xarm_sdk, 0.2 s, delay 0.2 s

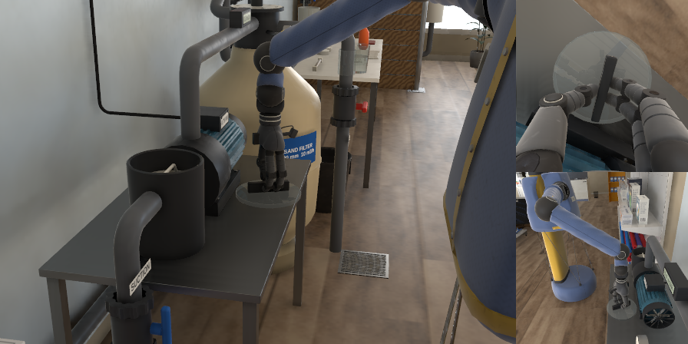R 563 -860 587, 0 0 -100, -54 84 0, 10, tips 0 -16 177, 15 19 178, -15 14 177. Camera 275 723 1224, 19 -92 -35, -98 -20 1
arm.set_servo_cartesian([562.9, -859.8, 586.6, 180.0, 0.0, -147.4])
arm.set_gripper_position(58)
arm.move_thumb(0.0, -15.9, 176.5)
arm.move_index(15.2, 19.4, 178.3)
arm.move_middle(-15.2, 14.5, 177.0)

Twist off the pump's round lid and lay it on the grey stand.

arm.set_servo_cartesian([562.7, -859.7, 585.7, 180.0, -0.3, -147.4])
arm.set_gripper_position(105)
arm.move_thumb(0.0, -21.1, 176.9)
arm.move_index(15.2, 24.8, 179.1)
arm.move_middle(-15.2, 19.5, 177.4)
